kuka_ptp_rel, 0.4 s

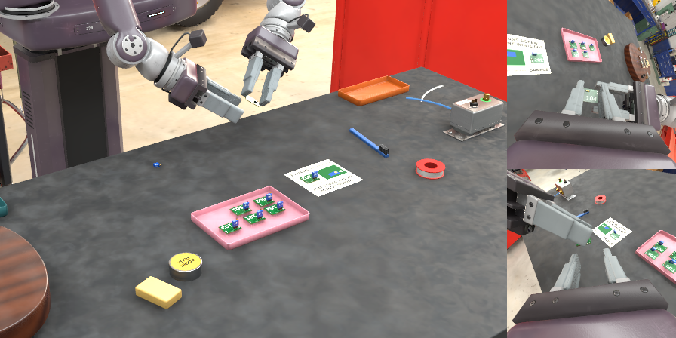R joints -1 20 63 69 105 45 34, 544 -23 974, 48 70 -54, 82 -57 -1, 44. L joints -2 10 86 38 -96 -43 -79, 564 17 1000, 45 -70 -56, -45 -71 54, 29. Torso joints 758. Camera 1609 -881 1585, -67 57 -48, 64 77 2

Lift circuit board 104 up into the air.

R: PTP_REL {A1 -3.02, A2 2.06, A3 -1.76, A4 -1.79, A5 -0.02, A6 -1.54, A7 1.97}
L: PTP_REL {A1 0.05, A2 0.44, A3 0.19, A4 -0.27, A5 0.39, A6 -0.36, A7 -0.46}
L: GRIP(0.4)
